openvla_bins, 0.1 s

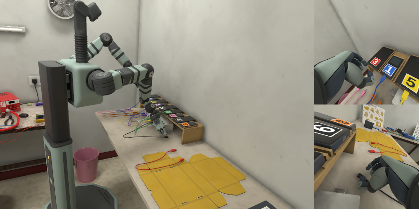R 58 194 1331, 45 82 36, 13 34 -93, 13, tips 15 22 91, 14 57 92, 5 36 62, -8 34 55. L -123 -124 1657, 43 83 36, 12 34 -93, 11, tips 14 -23 90, 15 -56 92, 5 -36 62, -8 -34 55. Base. Camera 647, 8 -94 -33

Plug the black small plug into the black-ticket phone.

129 132 129 128 129 128 39 128 128 128 128 128 128 128 128 128 128 128 128 128 128 128 128 128 128 34 128 128 128 128 128 128 128 128 128 128 128 128 128 128 128
